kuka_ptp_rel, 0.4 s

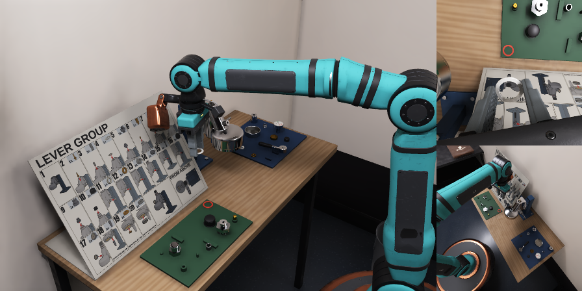R joints -39 3 92 2 89 2, 532 391 200, -8 -1 -100, -59 80 4, 35. Base. Camera -399 919 906, 70 -45 -55, -55 -84 -1

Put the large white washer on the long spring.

PTP_REL {A1 6.61, A2 2.41, A3 -10.21, A4 0.12, A5 8.69, A6 0.96}
GRIP(24.8)
